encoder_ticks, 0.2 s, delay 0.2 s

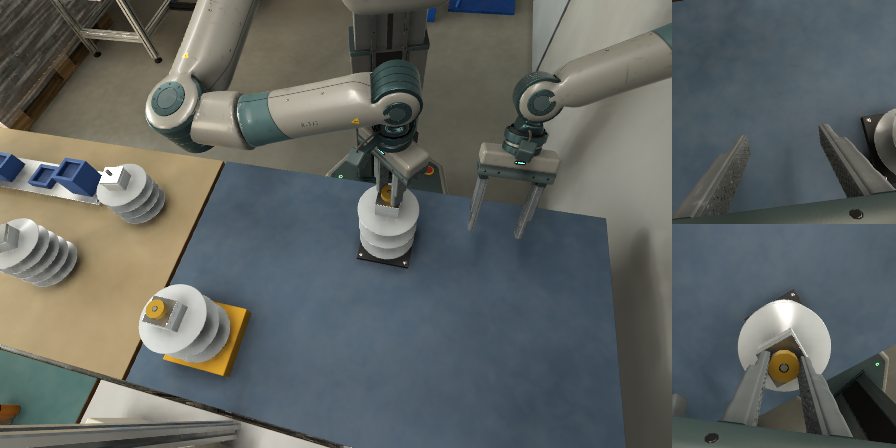R joints 73 24 -80 115 77 -99 142, 506 -51 234, 0 0 -100, -81 -59 0, 33. L joints 92 40 -122 127 -142 62 -88, 572 159 180, 48 -13 -87, -25 -97 0, 80. Torso joints 847. Camera 909 -105 875, -47 -8 -88, 2 100 -10
2876,2319,1141,3352,2920,918,3666,33,3095,2502,660,3497,429,2751,1045,80,847

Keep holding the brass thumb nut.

2873,2319,1145,3353,2920,914,3713,0,3095,2502,660,3497,428,2751,1045,80,847
